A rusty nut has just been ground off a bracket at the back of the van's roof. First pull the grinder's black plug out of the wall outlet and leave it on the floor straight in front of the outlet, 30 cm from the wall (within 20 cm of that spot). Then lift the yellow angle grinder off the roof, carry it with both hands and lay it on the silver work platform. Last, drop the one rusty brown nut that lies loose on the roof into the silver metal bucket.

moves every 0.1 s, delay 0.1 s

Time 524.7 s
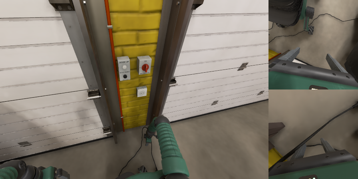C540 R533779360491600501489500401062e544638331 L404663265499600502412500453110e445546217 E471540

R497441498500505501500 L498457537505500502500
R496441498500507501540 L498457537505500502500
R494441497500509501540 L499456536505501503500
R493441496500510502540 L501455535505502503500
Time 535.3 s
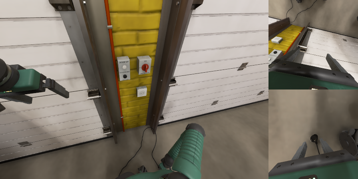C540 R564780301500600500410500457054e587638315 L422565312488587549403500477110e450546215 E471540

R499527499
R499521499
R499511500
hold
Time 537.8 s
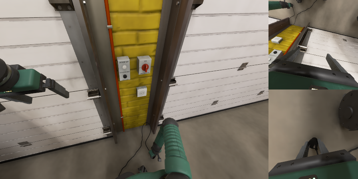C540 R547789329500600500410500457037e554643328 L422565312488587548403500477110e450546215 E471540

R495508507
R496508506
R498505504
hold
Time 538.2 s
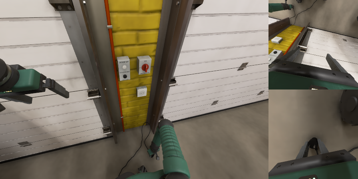C540 R545793332500600500410500457037e549647328 L422565312488587548403500477110e450546215 E471540

hold
hold
hold
R500499500500500500513
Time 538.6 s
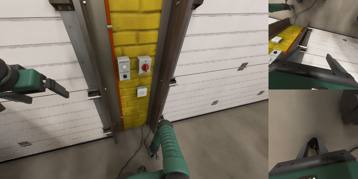C540 R545793332500600500410500457037e550647328 L422565312488587549403500477110e450546215 E471540

hold
hold
R500498500
hold
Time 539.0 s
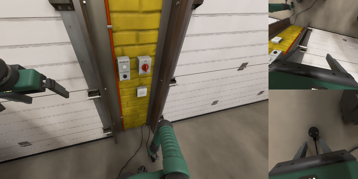C540 R545793332500600500410500457050e549647328 L422565312488587548403500477110e450546215 E471540

hold
hold
hold
hold
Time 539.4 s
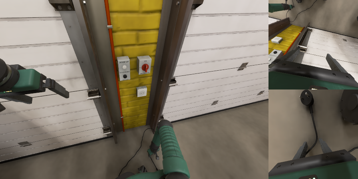C540 R545793332500600500410500457050e549647328 L422565312488587548403500477110e450546215 E471540

hold
R496483501
R492469503501502500482
R486470509502508500500
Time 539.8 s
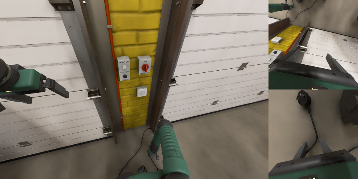C540 R544789333500600500410500457049e550641329 L422565312488587548403500477110e450546215 E471540

R482482514503514500500
R480492517503517500500e490495502
R481497517503518500500e491502501
R482499517504518501500e491504500
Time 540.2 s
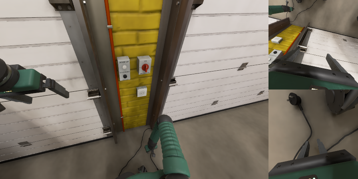C540 R538783338500600504404501472032e547637331 L422565312488587548403500477110e451546215 E471540

R482501517505518501500e491504499
R483502517504518500500e489508499
R483503516504517500500e489509499
R483502517504517500500e490507498
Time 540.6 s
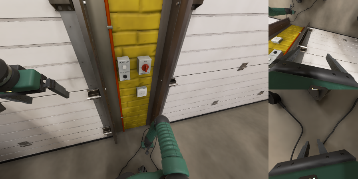C540 R530784346502600509400502502032e541640330 L422565312488587549403500477110e450546215 E471540

R483502516504517500500e489509498
R484503515504516500500e489509497
R486502514504514500500
R488501513503512500500
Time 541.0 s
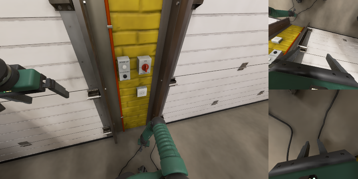C540 R523786352505599514403501525032e537644329 L422565312488587548403500477110e451545215 E471540

R490501510503510500500
hold
hold
R500498501
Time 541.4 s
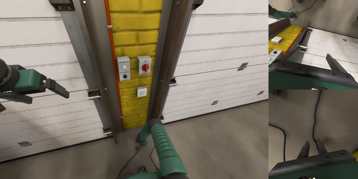C540 R520787355507598516407501536032e535645329 L422565312488587548403500477110e451546215 E471540

hold
hold
R499507499498501501492
R499515499497502502500
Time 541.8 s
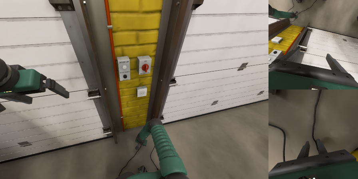C540 R520787356507598516407500536032e535645329 L422565312488587549403500477110e451546215 E471540

R498518500497502502500
R499515500497502501500
R500512500497501501500
R500508500498501501500
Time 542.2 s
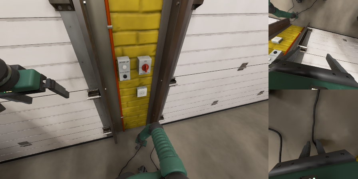C540 R520795355505599511408500539024e538656325 L422565312488587549403500477110e451546215 E471540

hold
hold
R500498500
R500499500500500500476
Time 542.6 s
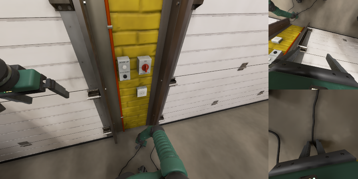C540 R520797355504599509408500540024e539658324 L422565312488587549403500477110e451546215 E471540

hold
hold
hold
hold
